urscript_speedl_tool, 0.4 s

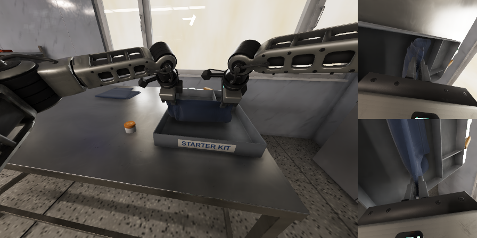R 177 186 444, 9 81 58, 13 -59 80, 8. L -22 188 477, 10 81 58, 13 -59 80, 8. Base. Head 10 30. Camera 325, 0 50 87, 100 0 0

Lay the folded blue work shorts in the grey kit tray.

speedl(in_tool([-0.004, -0.064, 0.022, 0.15, 0.01, 0.00]), a=5) # right
rq_move(243) # right
speedl(in_tool([-0.002, -0.063, 0.021, 0.16, 0.01, 0.01]), a=5) # left
rq_move(242) # left
set_base([0.000, 0.000, 0.000])
set_head([0.00, 0.00])
